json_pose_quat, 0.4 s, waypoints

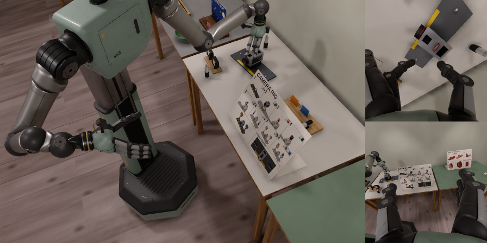R 418 -238 1309, 55 80 -23, 82 -57 0, 126, tips 0 -75 145, 23 74 147, 0 74 147, -23 74 147. L 305 688 952, 0 -2 -100, -19 98 -2, 46, tips 0 33 145, 23 -102 130, 0 -31 147, -23 -102 130. Base. Camera 940 -534 2082, -45 41 -79, 77 63 -11
{"right": {"position": [0.418, -0.238, 1.309], "rotation": [0.290, -0.694, -0.363, -0.550], "gripper": 0.126, "thumb": [0.000, -0.075, 0.145], "index": [0.023, 0.074, 0.147], "middle": [0.000, 0.074, 0.147], "ring": [-0.023, 0.074, 0.147]}, "left": {"position": [0.305, 0.688, 0.952], "rotation": [0.000, -0.097, 0.995, -0.010], "gripper": 0.046, "thumb": [0.000, 0.033, 0.145], "index": [0.023, -0.102, 0.130], "middle": [0.000, -0.031, 0.147], "ring": [-0.023, -0.102, 0.130]}, "base": [0.000, 0.000, 0.000]}

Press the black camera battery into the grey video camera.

{"left": {"position": [0.328, 0.668, 0.972], "rotation": [0.024, -0.314, 0.949, 0.016], "gripper": 0.047, "index": [0.023, -0.103, 0.130]}, "base": [0.001, 0.001, 0.000]}
